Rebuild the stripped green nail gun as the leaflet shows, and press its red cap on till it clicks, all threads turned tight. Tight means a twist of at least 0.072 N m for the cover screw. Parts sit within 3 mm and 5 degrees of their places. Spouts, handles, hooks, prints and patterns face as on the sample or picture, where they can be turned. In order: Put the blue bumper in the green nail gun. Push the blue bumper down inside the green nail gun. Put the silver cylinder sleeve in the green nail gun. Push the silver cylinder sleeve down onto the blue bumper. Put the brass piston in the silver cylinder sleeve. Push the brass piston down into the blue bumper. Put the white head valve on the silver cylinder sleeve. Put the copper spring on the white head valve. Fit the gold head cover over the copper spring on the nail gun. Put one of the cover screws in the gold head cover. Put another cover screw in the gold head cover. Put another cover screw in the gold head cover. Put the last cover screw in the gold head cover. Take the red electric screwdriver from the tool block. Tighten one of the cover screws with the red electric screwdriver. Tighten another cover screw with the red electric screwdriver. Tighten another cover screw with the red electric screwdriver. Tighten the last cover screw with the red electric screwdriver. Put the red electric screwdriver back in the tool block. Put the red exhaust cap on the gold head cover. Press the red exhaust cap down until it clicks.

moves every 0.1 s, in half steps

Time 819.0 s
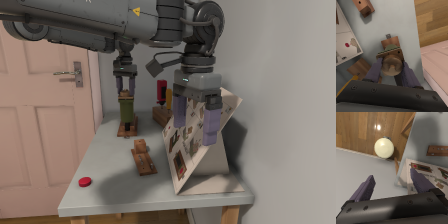C519 R514551356500600500447500585094e439486305 L450561487500600500406500534051e393492418

L499522496
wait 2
L498520494
L498522494
L496524495
L496526493
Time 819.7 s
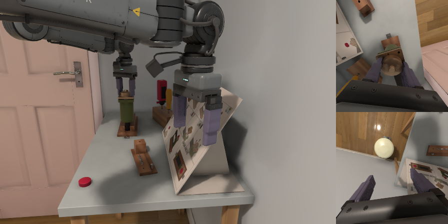C519 R514551356500600500447500585094e439486305 L450562487501600501406501534051e393492418

hold
hold
hold
L496524493
L496528493
hold
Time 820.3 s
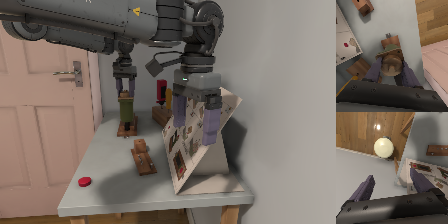C519 R514551356500600500447500585094e439486305 L450563487501600501406500535051e392492419

hold
hold
L499512496
L499502498496498501511
L499498498
